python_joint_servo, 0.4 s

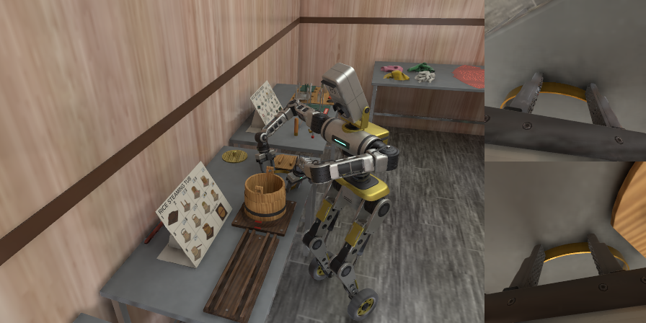R joints 98 105 -122 114 -83 67 -90, 251 -408 5, -3 32 -95, -100 -9 0, 62. L joints 84 -16 -111 98 -110 56 37, 232 -195 3, 4 -31 -95, 100 9 1, 61. Torso joints 389. Base. Camera 1234 1122 1117, -41 -77 -50, -87 49 -4
right.servo_j([1.705, 1.825, -2.133, 1.997, -1.441, 1.174, -1.569])
right.gripper.move(0.062)
left.servo_j([1.474, -0.281, -1.944, 1.711, -1.926, 0.982, 0.642])
left.gripper.move(0.061)
torso.move(0.389)
base.move(0.000, 0.000, 0.000)

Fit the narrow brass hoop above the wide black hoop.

right.servo_j([1.708, 1.846, -2.086, 2.044, -1.422, 1.215, -1.536])
right.gripper.move(0.060)
left.servo_j([1.492, -0.286, -1.905, 1.705, -1.902, 0.982, 0.622])
left.gripper.move(0.060)
